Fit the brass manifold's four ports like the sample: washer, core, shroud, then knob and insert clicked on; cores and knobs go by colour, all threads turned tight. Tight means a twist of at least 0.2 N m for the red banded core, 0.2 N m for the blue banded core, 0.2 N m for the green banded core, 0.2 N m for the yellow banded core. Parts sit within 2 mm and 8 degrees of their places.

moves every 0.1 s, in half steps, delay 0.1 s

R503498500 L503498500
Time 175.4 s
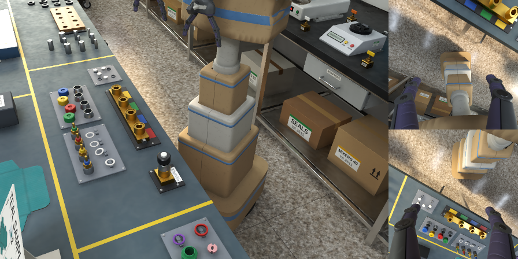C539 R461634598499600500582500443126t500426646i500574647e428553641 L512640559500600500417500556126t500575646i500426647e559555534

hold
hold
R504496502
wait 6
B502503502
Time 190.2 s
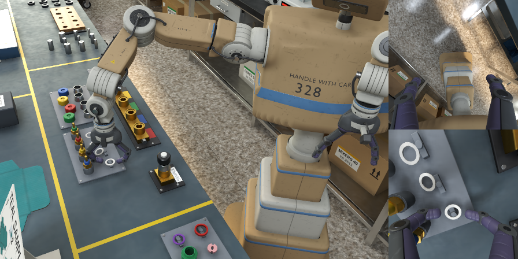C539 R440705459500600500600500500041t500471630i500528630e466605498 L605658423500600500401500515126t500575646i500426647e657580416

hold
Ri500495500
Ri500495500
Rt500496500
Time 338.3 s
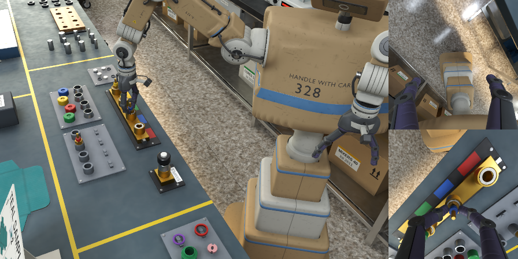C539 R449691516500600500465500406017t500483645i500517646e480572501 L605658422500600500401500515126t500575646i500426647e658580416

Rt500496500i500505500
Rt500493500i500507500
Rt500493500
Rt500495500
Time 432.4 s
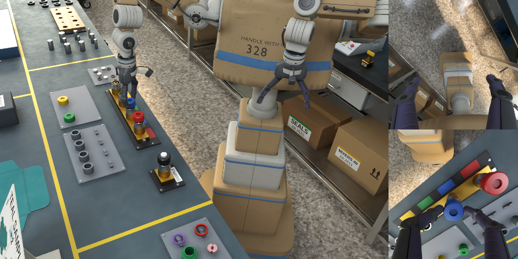C539 R450683516500600500478500403039t500473645i500528646e445581561 L576658484500600500401500515126t500575646i500426647e629580478

R501490502t500495501
R502482503
R502476503
R500474503
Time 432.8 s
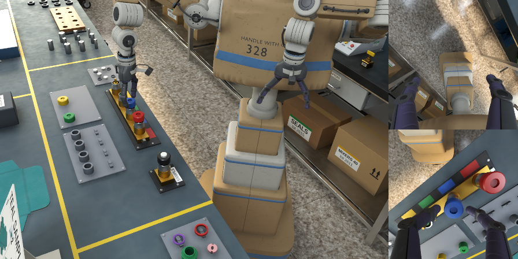C539 R450681516500600500478500403049t500467646i500533646e445579561 L576658484500600500401500515126t500575646i500426647e629580478

R481478501
R460482500500498500500
R438492501500496500500
R421500501501496502500
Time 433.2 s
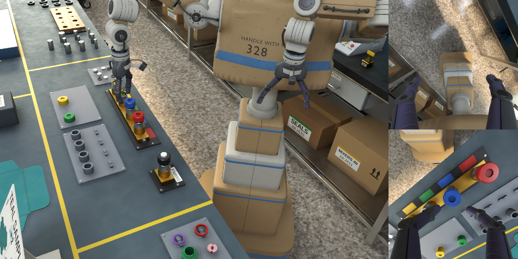C539 R443677516500600500479500402050t500467646i500533646e447578563 L576658484500600500401500515126t500575646i500426647e629580478

R410506502501496502500e495510479
R401510501e491514472
R397514499498496501500e487524462
R398518501500496503500
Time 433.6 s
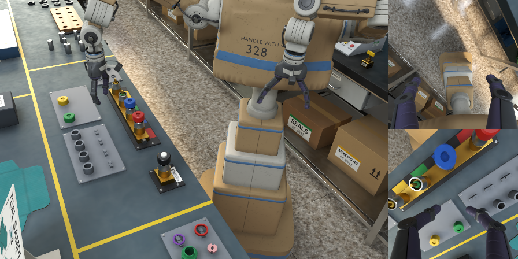C539 R419680516501600500482501402050t500467646i500533646e444581558 L576658484500600500401500515126t500575646i500426647e629580478

R398524501500496503500
R404528499500496503500
R423530500500496503500
R441532501500496503500
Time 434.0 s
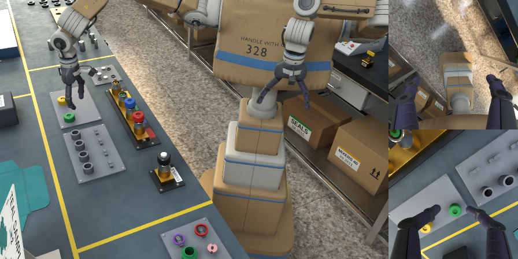C539 R398686516501600501484501401050t500467646i500533646e441591546 L576658484500600500401500515126t500575646i500426647e629580478

R464528502
R483524500498498501500
R494518502
R501510502
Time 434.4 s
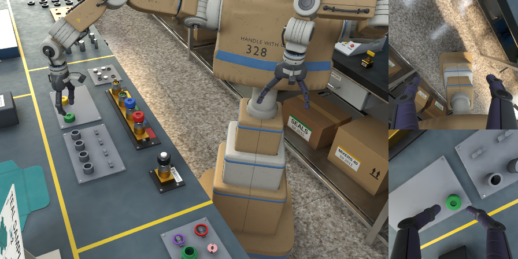C539 R393692516501600501486501401050t500467646i500533646e440596542 L576658484500600500401500515126t500575646i500426647e629580478

R504502502
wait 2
R504496502
hold
R504504502498500501500
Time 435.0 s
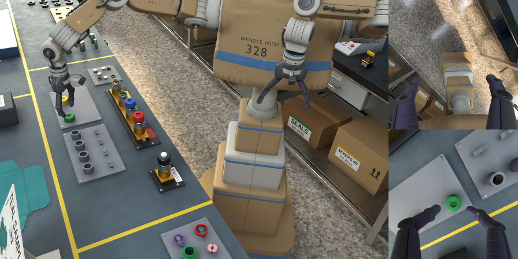C539 R392693516500600500486501401050t500467646i500533646e440598542 L576658484500600500401500515126t500575646i500426647e629580478

R504518502
R504528502
R504530502
R504522502
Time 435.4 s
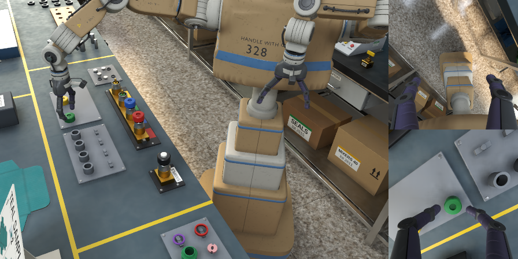C539 R393698516500600500486500401050t500467646i500533646e439601541 L576658484500600500401500515126t500575646i500426647e629580478

R504512502
R502504503
hold
hold
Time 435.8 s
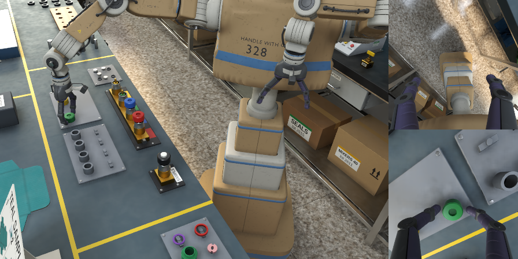C539 R392702515500600500486500401050t500467646i500533646e439603541 L576658484500600500401500515126t500575646i500426647e629580478

R504496502
hold
hold
hold
R504494502
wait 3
Rt500505500i500496500
hold
Rt500505500i500496500
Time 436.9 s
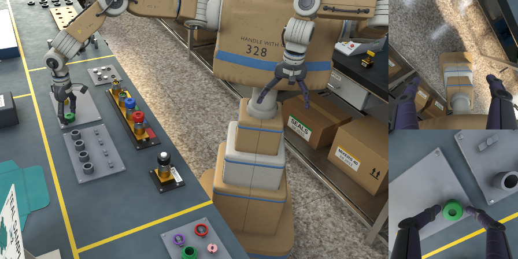C539 R393702515500600500486500401044t500470646i500531646e439603541 L576658484500600500401500515126t500575646i500426647e629580478

Rt500505500i500496500
Rt500505500i500496500
Rt500505500i500496500
Rt500501500i500499500
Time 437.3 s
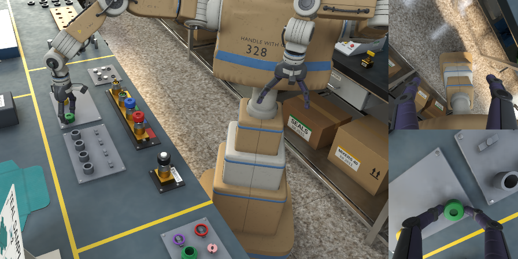C539 R393702515500600500486500401037t500475646i500528646e439603541 L576658484500600500401500515126t500575646i500426647e629580478

Rt500506498i500490498
Rt500512496i500481494
Rt500516494i500475491
R505488504i500477492
R504478505t500517494i500476492
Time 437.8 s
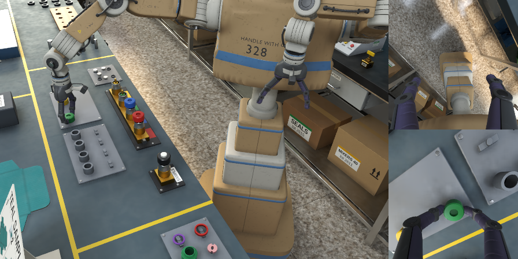C539 R393702515500600500486500401034t500476646i500526646e439602541 L576658484500600500401500515126t500575646i500426647e629580478

R513468508
R530460513t500516495
R549452523
R567450533e506448562
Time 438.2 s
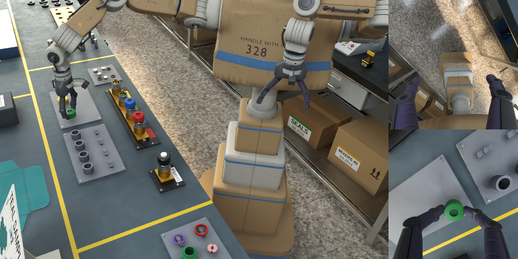C539 R396695517500600500486500401033t500476645i500526646e439595549 L576658484500600500401500515126t500575646i500426647e629580478

R583448541e515442571
R596446549e523440575
R605446552e532440573
R608448552e537442567
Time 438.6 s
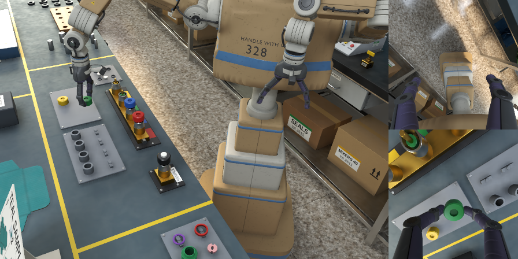C539 R412686524499600499487499401033t500476646i500526646e443585562 L576658484500600500401500515126t500575646i500426647e629580478

R600456548e539452556
R584466540e534464542
R568478532
R548490522
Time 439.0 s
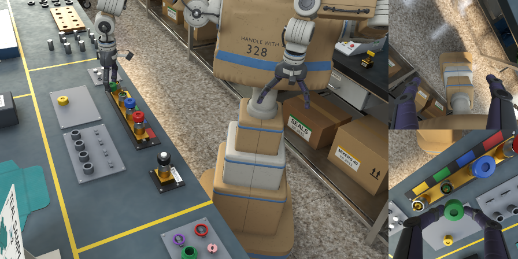C539 R435676534499600499487499401033t500476646i500526646e453573578 L576658484500600500401500515126t500575646i500426647e629580478

R531500515t500514496i500479494
R513506508500500497500t500509498i500486497
R505506504t500507498i500490498
hold
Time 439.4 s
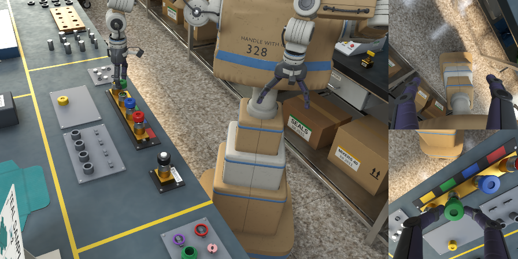C539 R440677536500600500487499401034t500476646i500526646e453573579 L576658484500600500401500515126t500575646i500426647e628580478

Ri500489497
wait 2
Rt500508498i500487497
hold
R501498502t500509497i500486496
hold
Rt500510497
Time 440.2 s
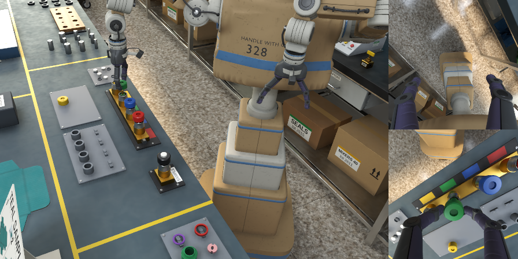C539 R440678536500600500487500401034t500476646i500527646e453573579 L576658484500600500401500515126t500575646i500426647e629580478

Ri500485496
hold
R503498500t500512496i500481494
R504504499t500520492i500470488
R504512499t500525489i500463483
R504516502500502500500t500525489i500463483
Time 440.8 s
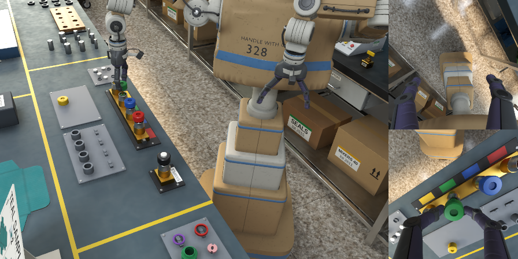C539 R440679536501600500487500401033t500477645i500526646e452574578 L576658484500600500401500515126t500575646i500426647e629580478

R504516502t500525489
R503516500i500462483
R503516500498502501500
R503518500t500527489i500460481
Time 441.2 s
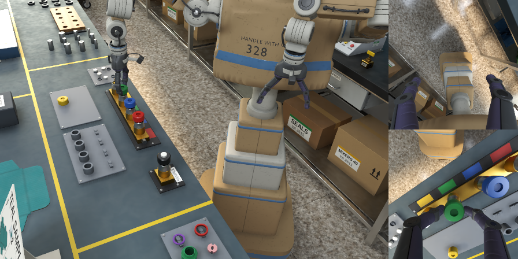C539 R440683536500600500485500401032t500477645i500526646e450576577 L576658484500600500401500515126t500575646i500426647e629580478

R503518500500502500500t500530486i500456477
R503520500t500533483i500453474
R503520500t500535482i500451472
R503520500500502500500
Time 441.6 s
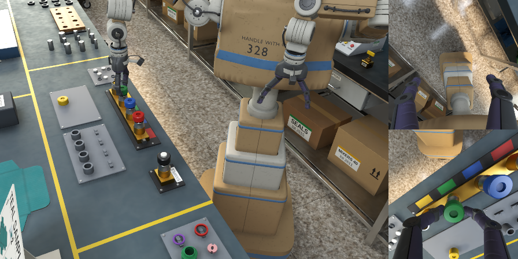C539 R440684536500600500484500401031t500477645i500525645e449578577 L576658484500600500401500515126t500575646i500426647e628580478

R503518500i500452473
R503508500
R504498502
R504494502502502499500
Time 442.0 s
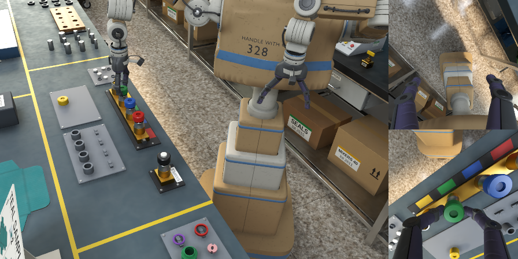C539 R440684536500600500483500401031t500477645i500525645e449577577 L576658484500600500401500515126t500575646i500426647e628580478

R504492502
R504492502
R504492502
hold
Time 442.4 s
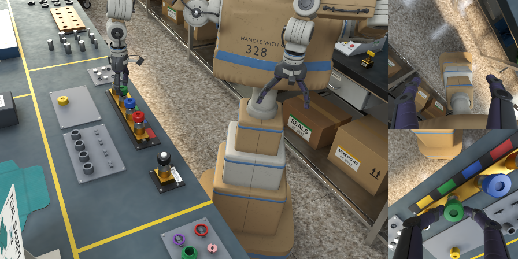C539 R440684536500600500482500402032t500477645i500525645e450577577 L576658484500600500401500515126t500575646i500426647e629580478

hold
Rt500521492i500470488
R503494500t500502500i500497500
Rt500498500i500502500
Rt500497500i500504500
Rt500494499i500506500
R502496503t500492500i500507501
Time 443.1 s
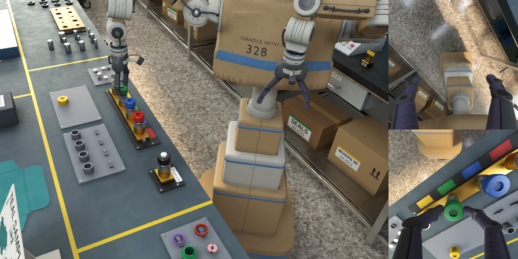C539 R440683536500600500482500402037t500473646i500528646e450577577 L576658484500600500401500515126t500575646i500426647e629580478

R502490503t500494500i500504500
R502482503i500502501
R501476502
R498474501
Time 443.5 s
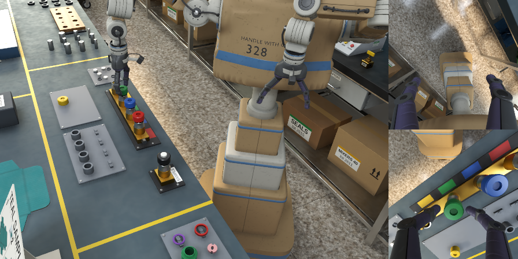C539 R440682536500600500482500402050t500467645i500533646e451576577 L576658484500600500401500515126t500575646i500426647e629580478

R482478503
R459486505
R434496509
R417504509498500501500
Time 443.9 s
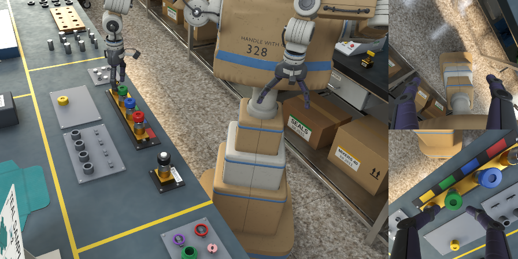C539 R433678537500600500482500402050t500466645i500533647e451575578 L576658484500600500401500515126t500575646i500426647e628580478

R407512512
R397516512
R392518512e468536454
R397520512
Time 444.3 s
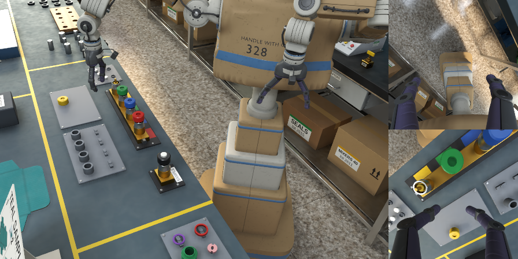C539 R412681539501600500482500402050t500466645i500533647e445581571 L576658484500600500401500515126t500575646i500426647e629580478

R396524510
R401526511
R414526511
R432524508
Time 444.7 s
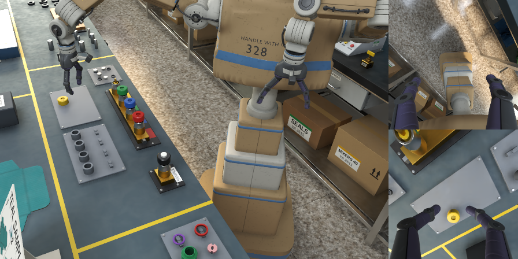C539 R392686541501600500482500402050t500466645i500533647e440591562 L576658484500600500401500515126t500575646i500426647e629580478

R455520506
R475518506
R490514503
R500508503
